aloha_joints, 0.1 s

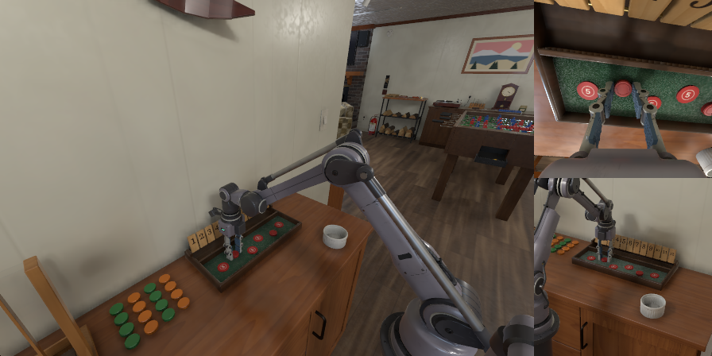R joints -6 45 127 0 89 -1, 552 52 30, 1 0 -100, 11 -99 0, 30. Camera 62 412 599, 61 -66 -43, -73 -68 0
[-0.096, 0.790, 2.213, -0.005, 1.560, -0.009, 0.28]

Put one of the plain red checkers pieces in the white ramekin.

[-0.096, 0.771, 2.188, -0.005, 1.560, -0.009, 0.00]
